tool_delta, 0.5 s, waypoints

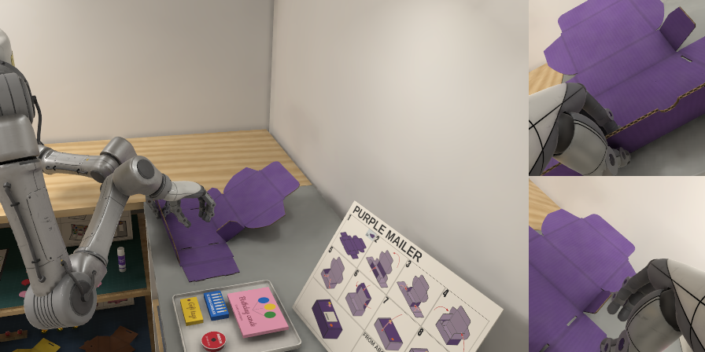R -163 691 1194, 21 97 14, 80 -26 54, 30, tips 15 27 134, 25 73 135, 6 74 135, -11 74 131. L -291 794 1393, 7 99 -16, -93 0 -36, 0, tips 17 -42 133, 23 -54 133, 5 -56 133, -12 -56 130. Base. Camera 817, 1 43 91, 100 -3 0

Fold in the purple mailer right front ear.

R515441516500500500501t500500500i500501500m500500500r500500500 L498501510499500503500t504466483i497518491m500507498r500503499 B500500500
